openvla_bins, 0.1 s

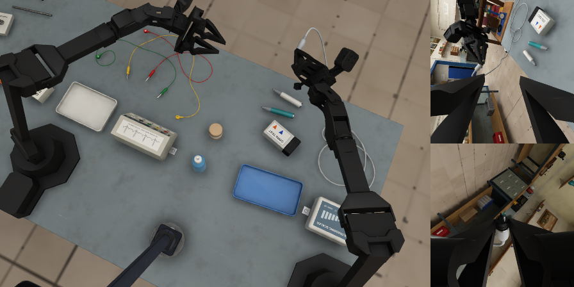R 235 -252 991, -26 -80 54, -72 -21 -66, 15. L 9 -267 974, 90 30 31, -41 34 85, 41. Camera 1106, 0 -27 -96

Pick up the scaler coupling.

121 136 128 125 125 115 17 139 136 129 132 131 132 123
